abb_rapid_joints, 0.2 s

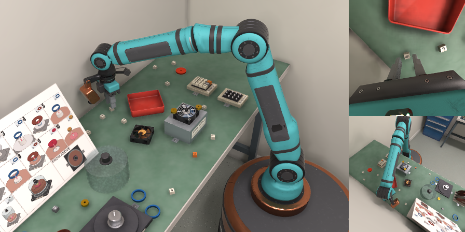R joints -30 17 91 0 72 -49, 719 373 840, 0 0 -100, -98 19 0, 30. Base. Camera -305 1113 1817, 51 -57 -65, -75 -67 -1
MoveAbsJ [-29.5,17.1,91.0,0.0,71.7,-49.5], vmax, fine, tool0;
g_MoveTo 30.0;
Set_base [0.0,0.0,0.0];

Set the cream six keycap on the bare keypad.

MoveAbsJ [-29.5,17.3,91.6,-0.1,70.9,-49.5], vmax, fine, tool0;
Set_base [0.1,-0.1,0.0];
